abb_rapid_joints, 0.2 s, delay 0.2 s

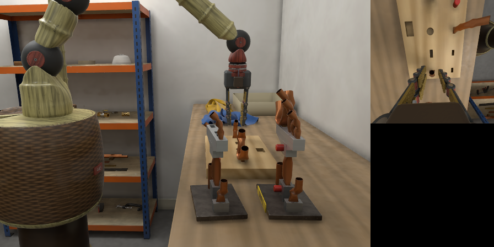R joints -16 29 27 74 5 49 95, 669 198 111, -1 6 -100, -99 -13 0, 35. Torso joints 260. Camera 691 -920 345, -18 96 -22, 98 18 -2
MoveAbsJ [-15.6,29.1,26.9,74.2,5.0,49.2,95.0], vmax, fine, tool0;
g_MoveTo 34.9;
Set_torso [259.7];

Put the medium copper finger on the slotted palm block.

MoveAbsJ [-15.4,29.1,26.9,74.1,5.0,49.3,94.9], vmax, fine, tool0;
